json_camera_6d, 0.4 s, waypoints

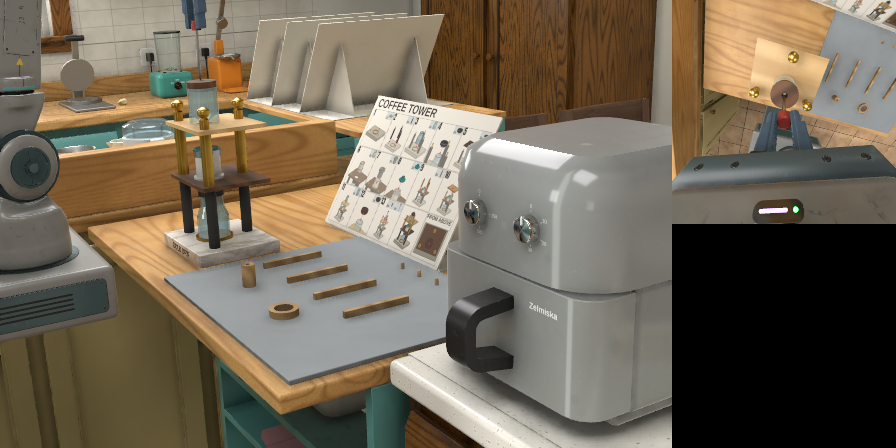R -265 -381 1679, 6 96 28, 77 14 -62, 17. Base. Camera 1422, -5 -96 -27
{"arm": {"position": [-0.265, -0.381, 1.679], "rotation": [0.635, -0.256, 0.729, 0.770, 0.138, -0.622], "gripper": 0.017}, "base": [0.000, 0.000, 0.000]}

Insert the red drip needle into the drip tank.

{"arm": {"position": [-0.264, -0.344, 1.688], "rotation": [0.635, -0.257, 0.729, 0.770, 0.138, -0.622], "gripper": 0.000}, "base": [0.000, 0.000, 0.000]}
